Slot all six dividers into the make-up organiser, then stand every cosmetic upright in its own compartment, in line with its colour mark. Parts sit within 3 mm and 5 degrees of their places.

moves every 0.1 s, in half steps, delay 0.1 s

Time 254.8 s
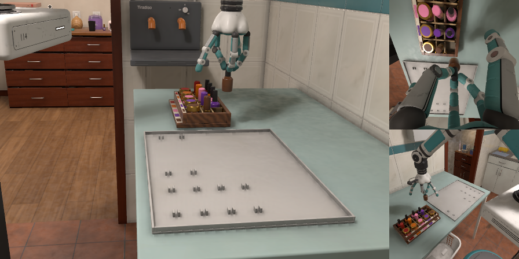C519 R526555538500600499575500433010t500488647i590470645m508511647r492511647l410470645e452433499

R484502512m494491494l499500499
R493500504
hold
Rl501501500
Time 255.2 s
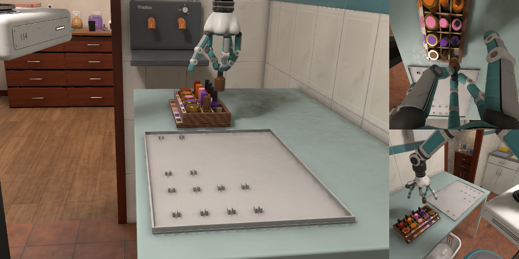C519 R522555542500600500575500433010t500488647i589471645m508511647r492511647l410470645e450432501

hold
R497500497
R497508497
R498520499
R498534499
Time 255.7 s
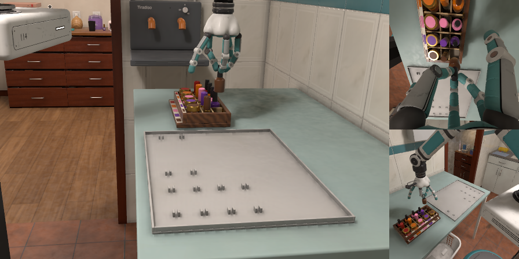C519 R522557542500600500575500433010t500488647i589471645m508511647r492511647l411471645e451433501

R498544499500498498500
R498548499
R498550499
R498550499
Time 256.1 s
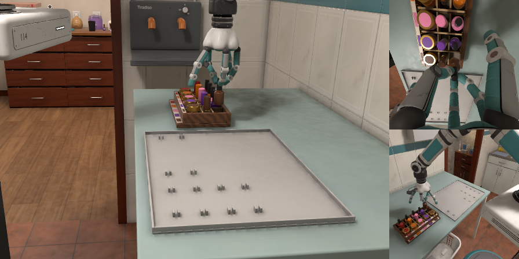C519 R522567542500600499575499434010t500488647i589471645m508511647r492511647l411471645e454437503

R500544498
R498534499
R497524497
R497514497
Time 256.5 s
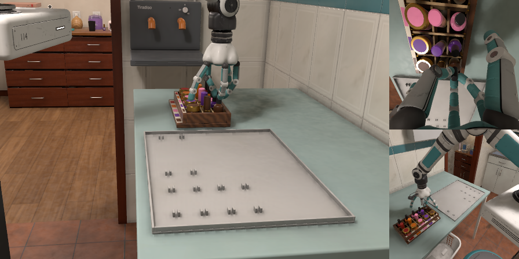C519 R522577542500600499575499434010t500488647i589471645m508511647r492511647l411471645e457443505

R498506499
R498500499
hold
hold
Rt500505497m497496497r503496497
